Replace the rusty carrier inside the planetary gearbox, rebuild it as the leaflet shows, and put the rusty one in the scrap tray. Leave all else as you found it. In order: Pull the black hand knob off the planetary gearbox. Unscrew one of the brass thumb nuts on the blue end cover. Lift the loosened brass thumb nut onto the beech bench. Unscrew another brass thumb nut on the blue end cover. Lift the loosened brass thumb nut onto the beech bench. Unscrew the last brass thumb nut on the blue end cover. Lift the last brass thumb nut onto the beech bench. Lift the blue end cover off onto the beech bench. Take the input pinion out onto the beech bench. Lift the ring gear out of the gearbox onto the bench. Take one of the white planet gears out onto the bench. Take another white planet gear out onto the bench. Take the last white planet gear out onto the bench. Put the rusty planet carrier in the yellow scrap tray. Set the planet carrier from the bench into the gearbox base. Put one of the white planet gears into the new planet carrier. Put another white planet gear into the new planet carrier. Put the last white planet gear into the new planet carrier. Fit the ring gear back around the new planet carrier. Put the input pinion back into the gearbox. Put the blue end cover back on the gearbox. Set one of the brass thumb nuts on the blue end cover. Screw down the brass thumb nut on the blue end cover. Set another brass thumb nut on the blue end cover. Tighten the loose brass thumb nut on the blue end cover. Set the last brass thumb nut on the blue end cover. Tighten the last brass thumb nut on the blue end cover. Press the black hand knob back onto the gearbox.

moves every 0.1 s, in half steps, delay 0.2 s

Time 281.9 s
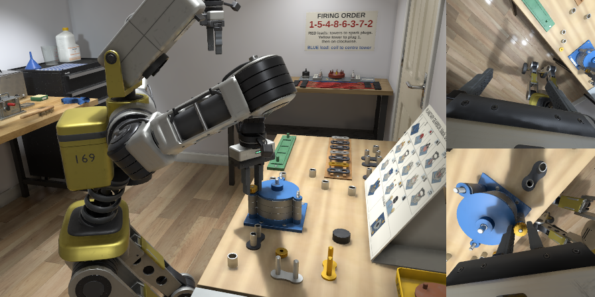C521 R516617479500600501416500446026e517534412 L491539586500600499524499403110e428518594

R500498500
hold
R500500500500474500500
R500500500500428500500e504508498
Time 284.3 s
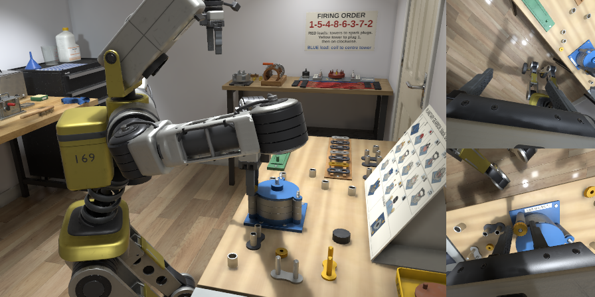C521 R516616479499600500516500599036e523551407 L491539586500600499524499403110e428518594

R500500500500386500500
R500500500502386500500e502512496
R500500500500412500500
R500500500500458500500
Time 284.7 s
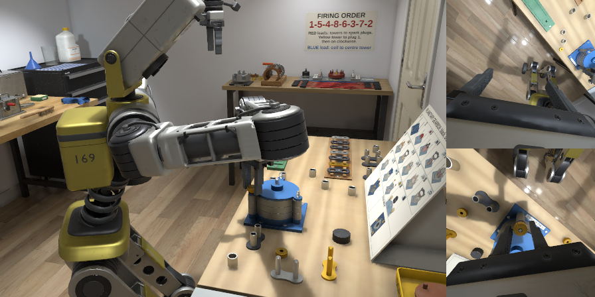C521 R516616479500600500435500576036e524554407 L491539586500600499524499403110e428518594

hold
hold
R500500500500500500500
hold
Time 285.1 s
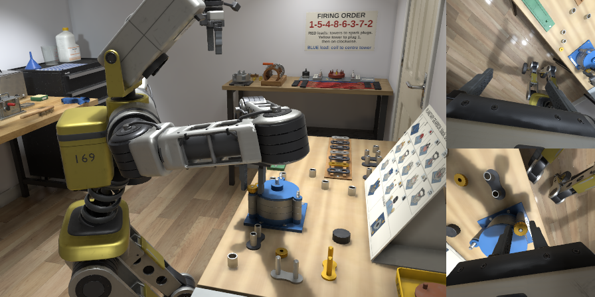C521 R516616479500600500410499544036e524555407 L491539586500600499524499403110e428518594

R500500500500500500464
hold
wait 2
R500500500500526500500
R500500500500574500500
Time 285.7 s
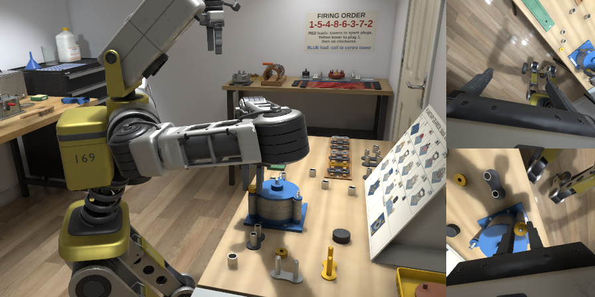C521 R516616479499600500410499544026e524555407 L491539586500600499524499403110e428518594

R500500500498604500500e498486502
R500500500498612500500
R500500500500614500500
R500500500500616500500e496484502
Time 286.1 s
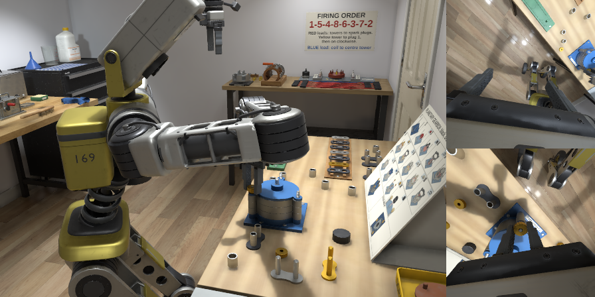C521 R516616479500600500440499580026e523554407 L491539586500600499524499403110e428518594

R500500500498616500500
R500500500498614500500
R500500500500614500500e496486502
R500500500500614500500
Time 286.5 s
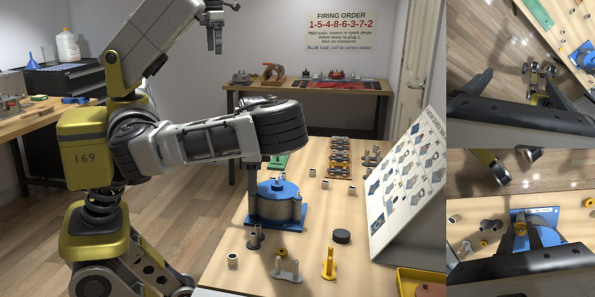C521 R516617478500600500523500597026e523551407 L491539586500600499524499403110e428518594

R500500500500616502500
R500500502500616502500e496484504
R500500502498614502500
R500500502498614502500
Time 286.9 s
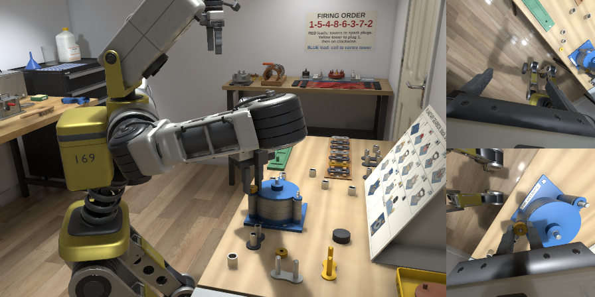C521 R516617478500600501589500545026e522548407 L491539586500600499524499403110e428518594

R500500502500616500500e494480506
R500500502500616500500
R500500502500614500500
R500500502500614500500
